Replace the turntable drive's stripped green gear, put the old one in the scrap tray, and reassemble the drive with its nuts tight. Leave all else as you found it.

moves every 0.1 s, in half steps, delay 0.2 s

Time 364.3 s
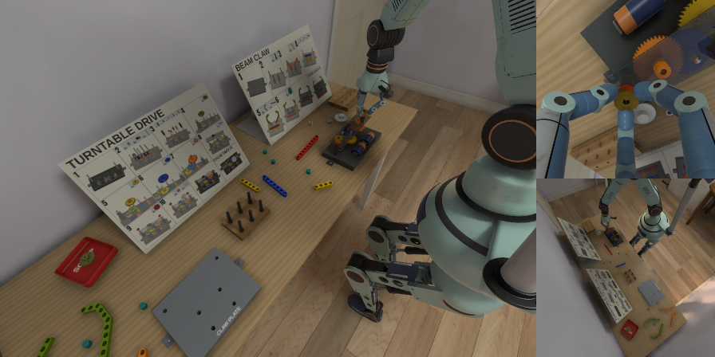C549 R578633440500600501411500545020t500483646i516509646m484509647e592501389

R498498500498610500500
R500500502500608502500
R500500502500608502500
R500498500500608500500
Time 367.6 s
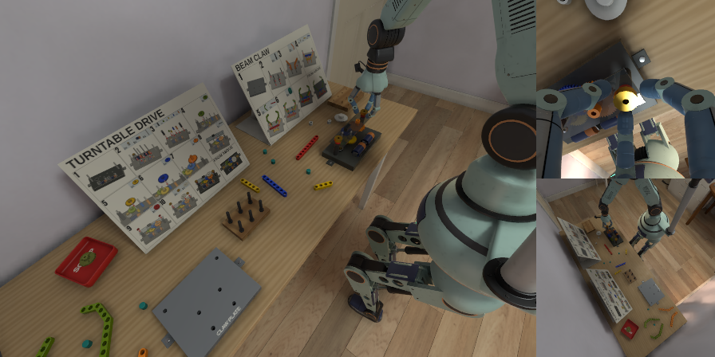C549 R578633440500600500600500500034t500475647i522512647m478512647e592501389

R502500500500392498500
R502500500500390498500
R500500500500392500500
R500500500500390500500
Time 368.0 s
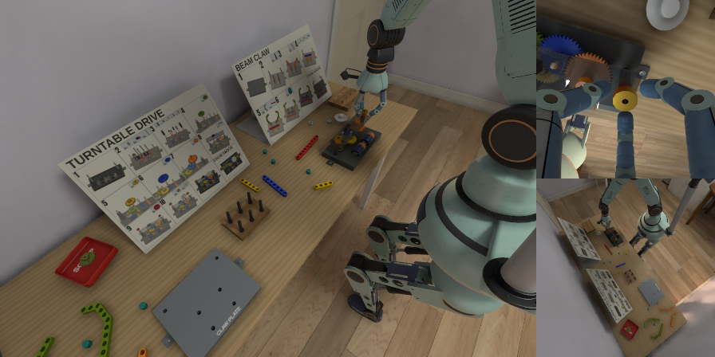C549 R578633440500600500568499573034t500475647i522512647m478512647e592501389

R500500500500390500500
R500500500500390500500
R500500500500390498500
R500500500500392498500
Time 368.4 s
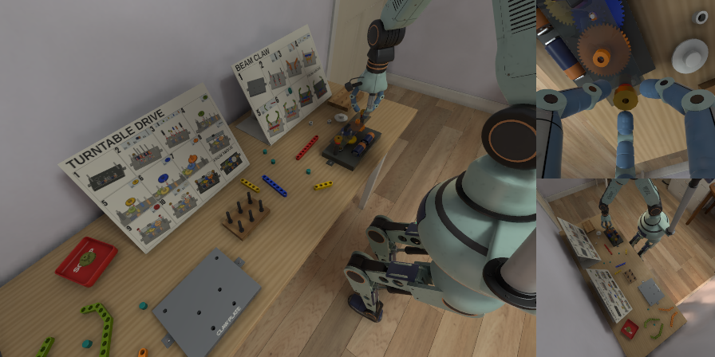C549 R578633440500600500492500600034t500475647i522512647m478512647e592501389

R498500500500392500500
R500500500500390500500
R500500500500392500500
R500500500500392500500
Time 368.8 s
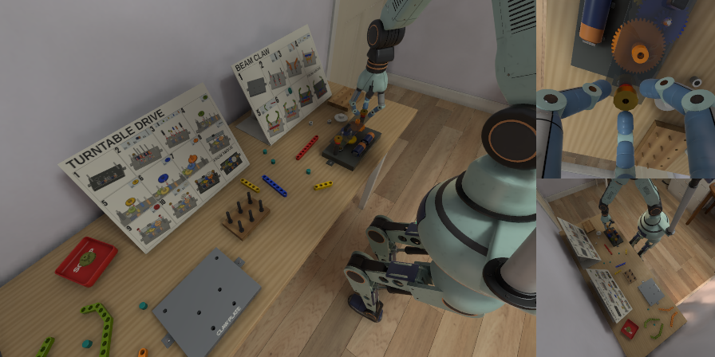C549 R578633440500600500422500562034t500475647i522512647m478512647e592501389

R500500500500392498500
R500500500500392498500
R500500500500392500500
R500500500500392500500
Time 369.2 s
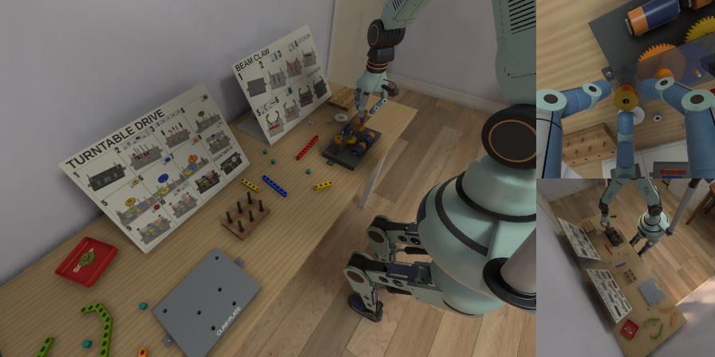C549 R578633440500600500403500475034t500475647i522512647m478512647e592501389

R500500500500392500500
R500500500500392500500
R500500500502390500500
R500500500502398500500
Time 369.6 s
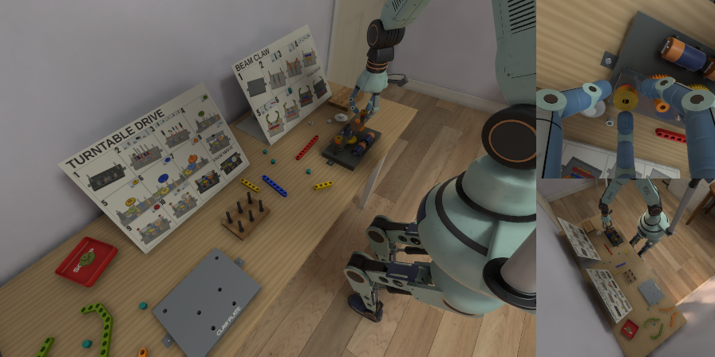C549 R578633440500600500452500412034t500475647i522512647m478512647e592501389

R500500500500436500500
hold
hold
R500500500500500500500
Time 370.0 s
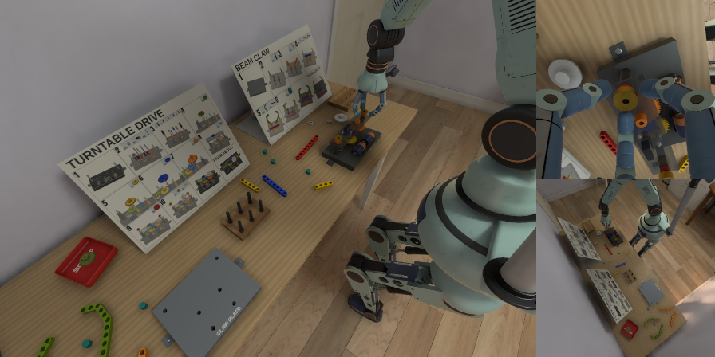C549 R578633440500600500499500400034t500475647i522512647m478512647e592501389

hold
Rt500506500i494497500m506497500
R500500500500504500500t500505500i497499499m504498499
Rt500510496i487493494m513493494
R500500500500504500500t500505500i495497500m505497500
R500500500500506500500t500501500i500500501m501500500
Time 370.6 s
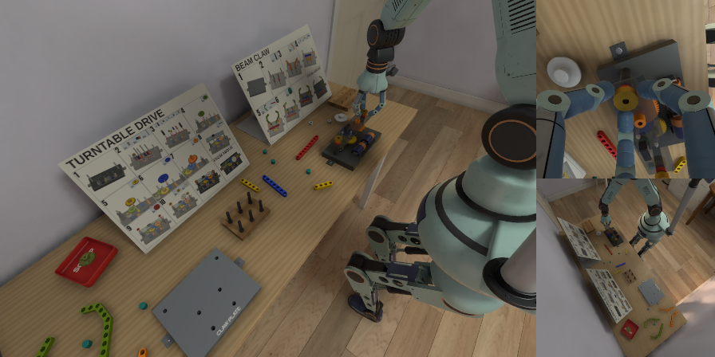C549 R578633440500600500498500400025t500480647i518510646m482510647e592501389

R500498500500506500500t500509496i490494495m511494494
R500500500500512500500t500518490i478488485m522487485
R500502500500546500500t500522487i473485481m527484481
R500500500500584500500i474486482m525484482
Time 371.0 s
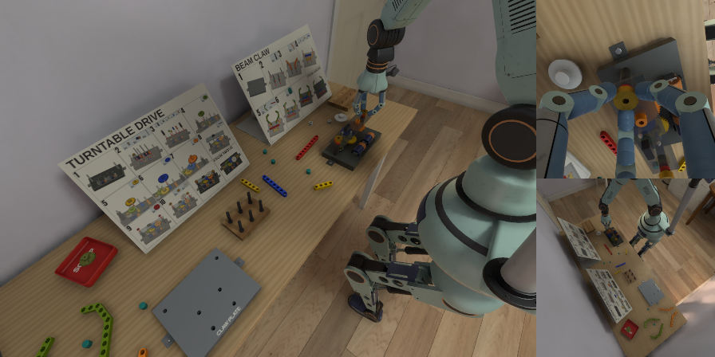C549 R578633440500600500492500400020t500482646i516509646m485509646e592501389

R500498500500600500500
R500500500500604500500
R500500500500602500500t500520489
R500498500500604500500
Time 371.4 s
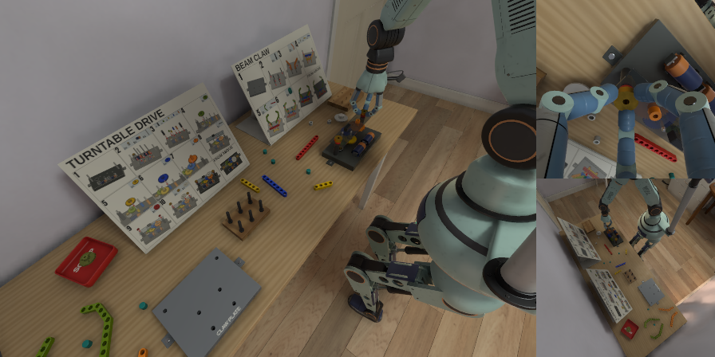C549 R578633440500600500430500429019t500483645i515509645m485509645e592501389

R500498500500604500500
R500500500500602502500
R500500500500604502500
R500498500500606500500
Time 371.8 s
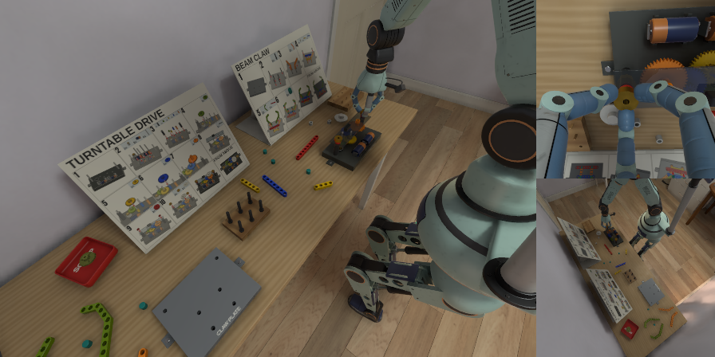C549 R578633440500600500401500488019t500483645i515509645m485509645e592501389

R500500500500604500500
R500500500500602500500
R500500500500604500500
R500500502500600502500
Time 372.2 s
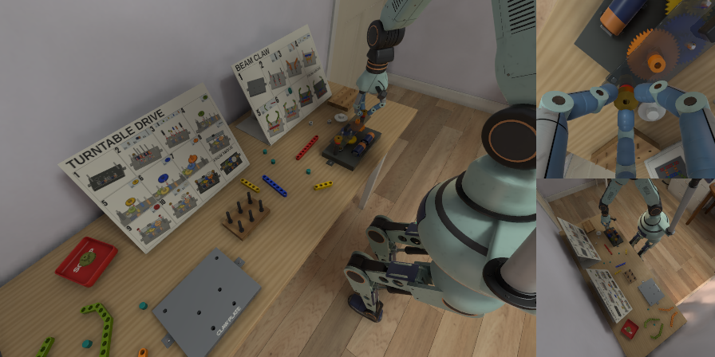C549 R578633440500600500422500562019t500483645i515509645m485509645e592501389

R500500502500588502500
R500500502500574500500
R500500500500568500500
R500500500500566500500m523482483
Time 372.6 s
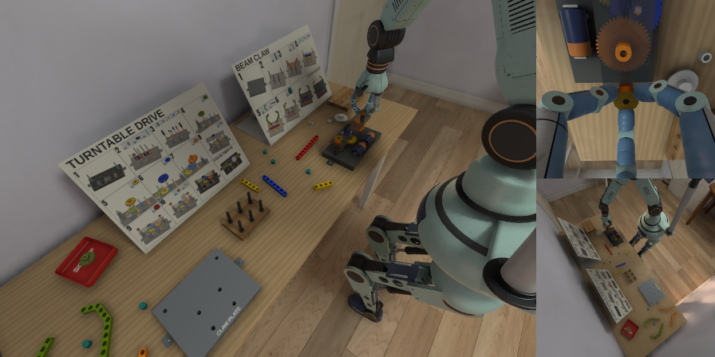C549 R578633440500600500480500598019t500483645i516508645m486510645e592501389

R500500502500566500500t500518491i476489485m519483486
R500500502500566500500t500514493i480493489m514485490
R500500502500566502500t500515493i479492488m515484489
R500500500500568502500t500518491i476491486m518483487
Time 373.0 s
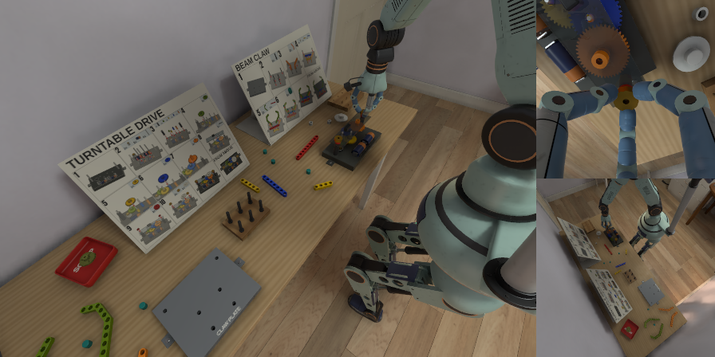C549 R578633440500600500529500596019t500482646i517507645m486510645e592501389

R500500500500566500500t500520489i474490483m520481484
R498500500500566500500t500521488i472490482m521480483
R500500500500566500500i472491482
R500498500500564500500i472492483m521479483
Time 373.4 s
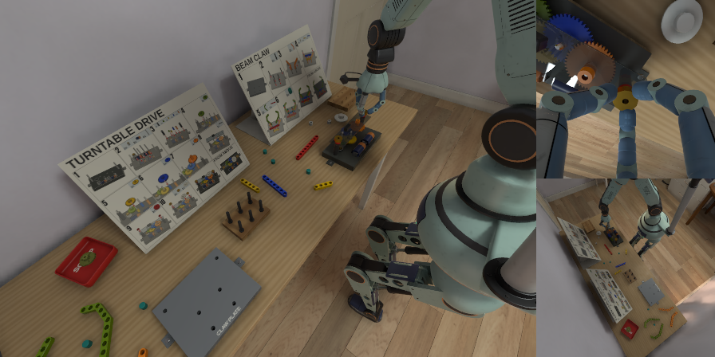C549 R578633440500600500576500566019t500482646i516506645m486511645e592501389

R500498502500550500500
R500498502502532500500i470494483m520478483
R500498502502524500500
R500498500500524500500i471497483m520476482
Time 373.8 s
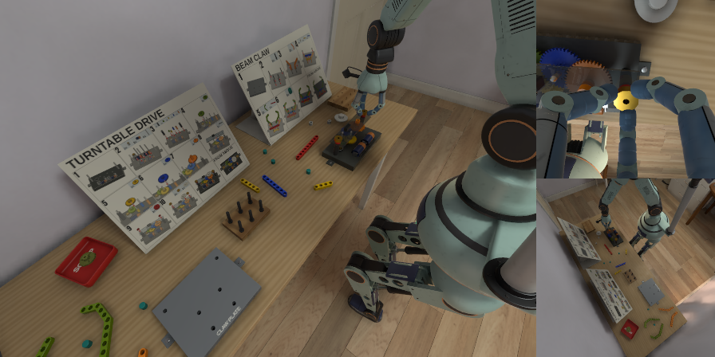C549 R578633440500600500593500536019t500483645i517504645m486511645e592501389

R502500500500524500500i471499484
R502500500500522500500
R502498500500522500500i470500484m519474482
R500500500500494500500
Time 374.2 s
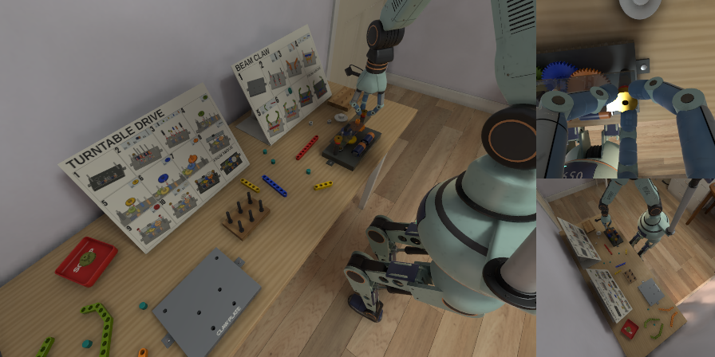C549 R578633440500600500598500520018t500483645i516503644m487512645e592501389

Rt501521489i470502484m518472482
hold
hold
hold
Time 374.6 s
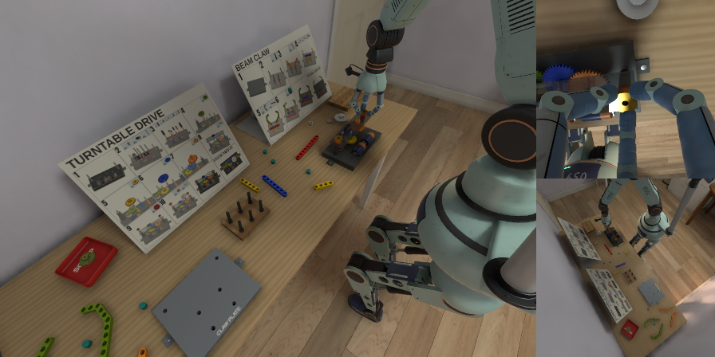C549 R578633440500600500598500521018t500483645i515504644m485511646e592501389

R501500498500504500500t500512494i481498491m516485489
R501500498500506500500t500502499i497500499m503497499
R502500500500502500500t500498500i501501500m499501500
Rt500496500i502503500m497501500
Ri502503500m496501500
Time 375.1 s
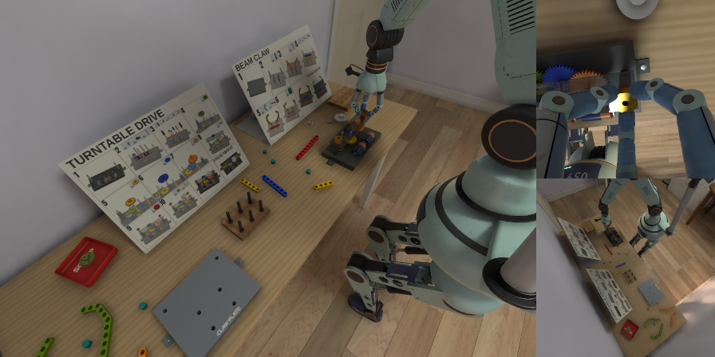C549 R578633440500600500598500520021t500481646i518504645m484512646e592501389

R500500500500502500500
R500496500t500499500i501501500
R500492500500498500500t500498501i502503501m498500500
R500484500t500497501i502504501
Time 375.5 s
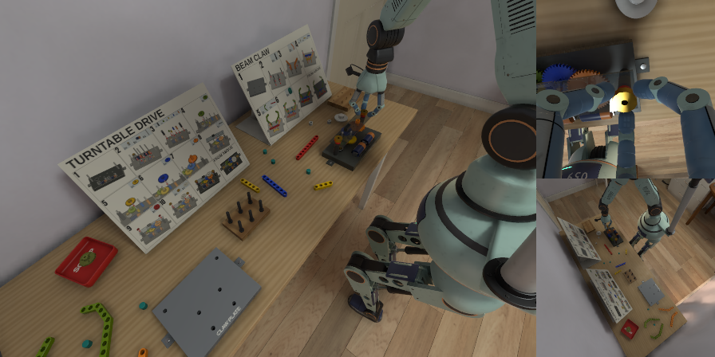C549 R578633440500600500598500519027t500479645i519506645m480512646e592501389

R498476500500494500500i502505501
R491472513500470500500
R480474528500444500500t500499500i501502501
R472482538500432500500
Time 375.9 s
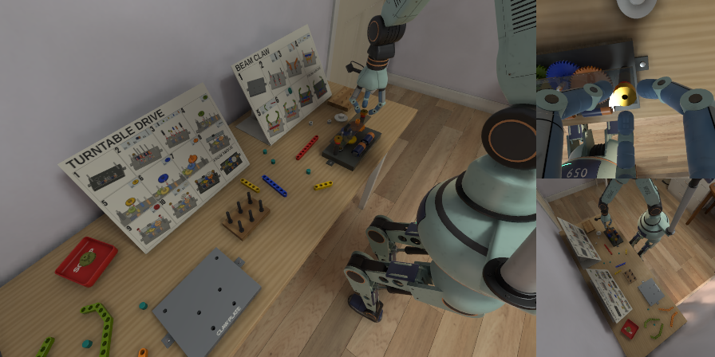C549 R578629440500600500597500524032t500476646i521511646m479512646e592499387

R471492542500430500500
R471500542500432500500
R469506543500432500500
R471518540500432500500
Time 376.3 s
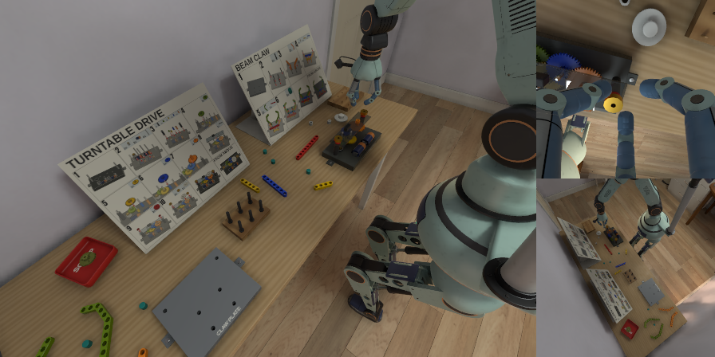C549 R572626448500600500573500568033t500475646i522512647m479512646e590502391

R474528535500430502500
R482536527500432502500
R486544520502432500500
R491550513502432500500
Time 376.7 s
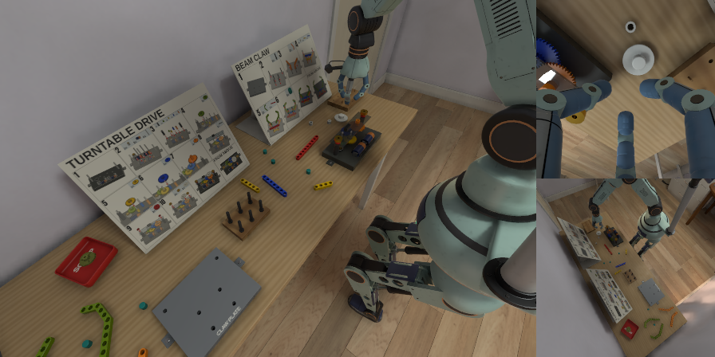C549 R566630457500600500530500595033t500475646i522512647m479512646e587509398

R496548507500438500500
R499536502500452500500
R500522500500470502500
R500510498500484502500
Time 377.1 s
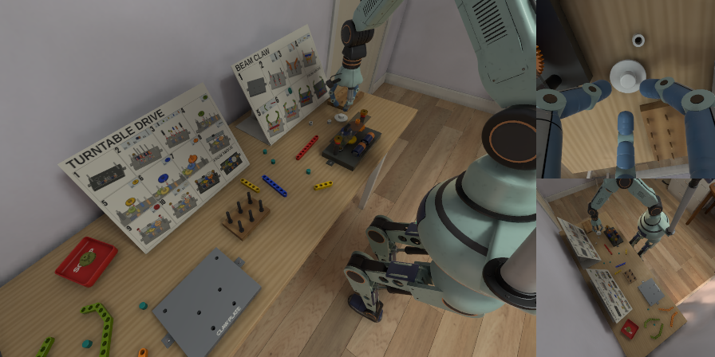C549 R564640459501600500483501599033t500475646i522512647m479512646e584515403

hold
hold
R503502503
R503506505
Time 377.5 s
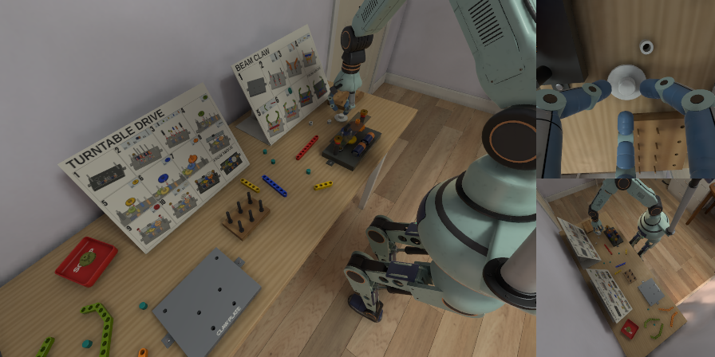C549 R564642459500600500473500596033t500475646i522512647m479512646e584516404

R503512505
R503520503
R500528502
R500530502
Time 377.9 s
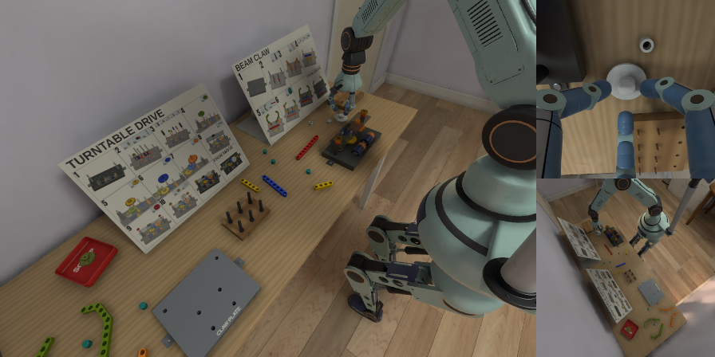C549 R565644460500600500473500596033t500475646i522512647m479512646e584517405

R500524500
R500514500
R500508500
hold
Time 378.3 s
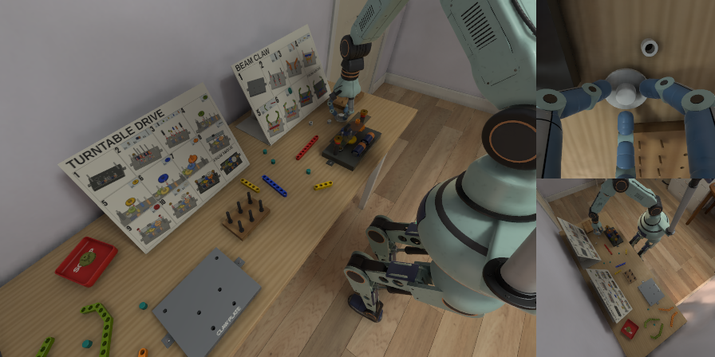C549 R565650460500600500473500596033t500475646i522512647m479512646e583520408

R500500500
Ri500501500
Rt500502500i498499500m501499500
Rt500504500i495498500m504498500
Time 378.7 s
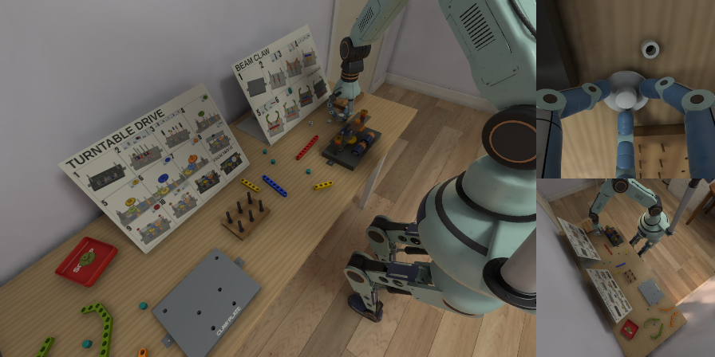C549 R565650460500600500473500596033t500476646i521512647m479512646e583521408

Rt500504500
Rt500504500i495497500m504498500
Rt500504500i495497500m504498500
Rt500504500i495497500m504498500
Rt500504500i495497500m504498500
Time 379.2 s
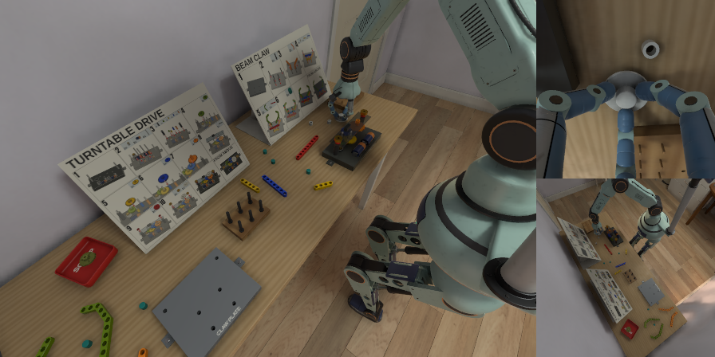C549 R565650460500600500473500596022t500481646i516509647m483510646e583521408

Rt500499500i499500499m501499500
Rt500506497i491495495m508495496
Rt500515492i480489487m519489488
Rt500523487i472484479m527484480
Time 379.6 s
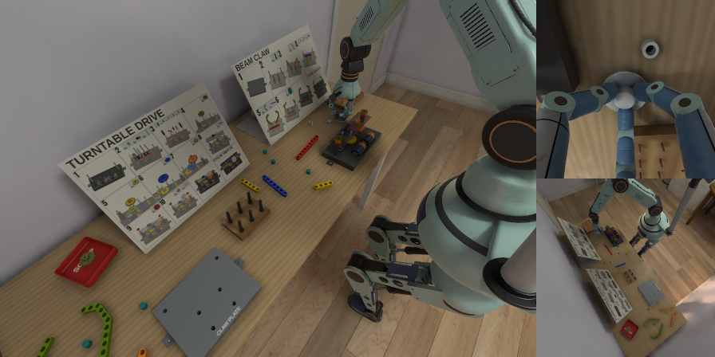C549 R565650460500600500473500596018t500482646i514508647m485509647e583521408

Ri473484480
Rm526485481
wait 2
R500494500
R500486500
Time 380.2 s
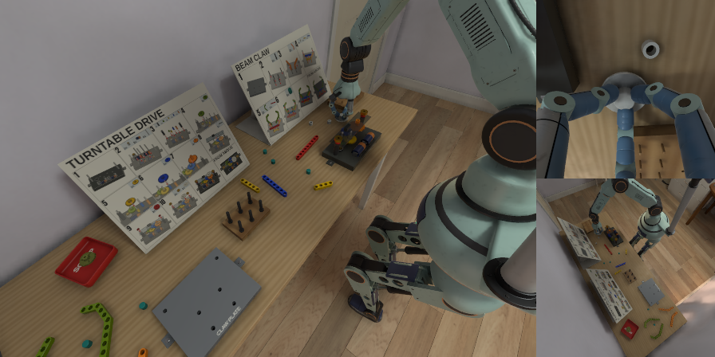C549 R565650460500600500473500596015t500484645i512508646m486508645e583521408

R500472500
R500460500500496500500
R500446500500470500500
R500436498500444498500
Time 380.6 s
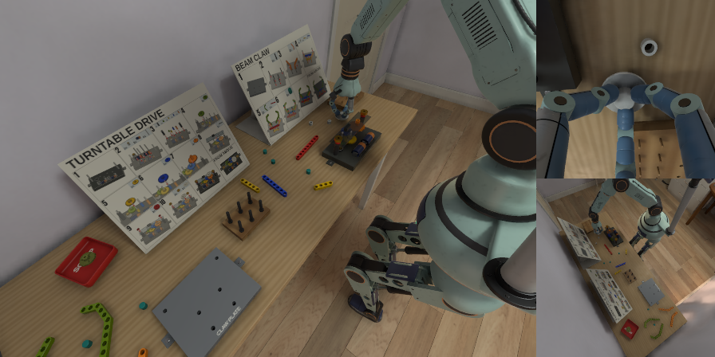C549 R565646460500600500473500596015t500484645i512508646m486508645e584517405

R501432496500432498500
R501432494500428500500
R502436483500430500500
R503440468500428500500i475483481
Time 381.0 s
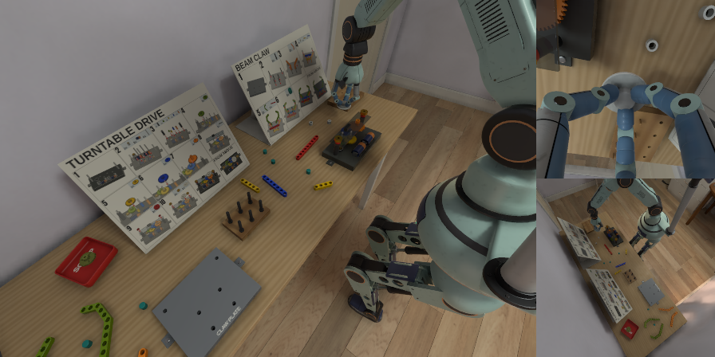C549 R565630459500600500431500573015t500484645i512508646m486508645e587510398

R505456453500428498500
R507470443500428498500
R508484434500428498500
R508494432498430500500
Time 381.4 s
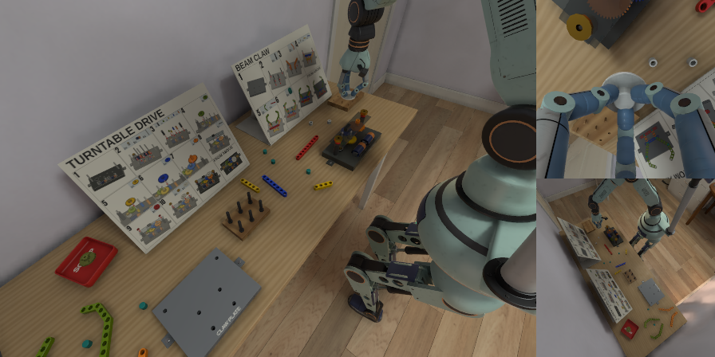C549 R566621452500600501406500533014t500484646i512507646m487508645e590501388

R507498436498436500500
R507500445500442498500
R505500460500458498500
R502500475498474500500
